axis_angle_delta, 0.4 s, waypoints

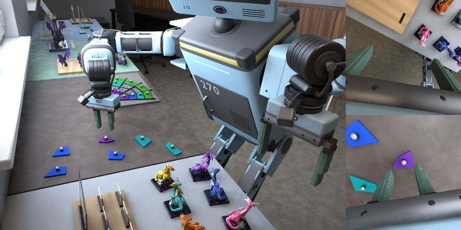R 470 -203 865, -1 0 -100, 57 -82 -1, 40. L 368 429 1050, 0 0 -100, 0 -100 0, 110. Base. Camera 834 655 1388, -55 -70 -46, -80 60 3

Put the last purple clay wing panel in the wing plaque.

right position: -0.1 -0.1 -3.8; rotation: 0.47 -0.80 -0.36 0.3
left position: 0.0 0.0 0.0
base: 0.0 0.0 0.0
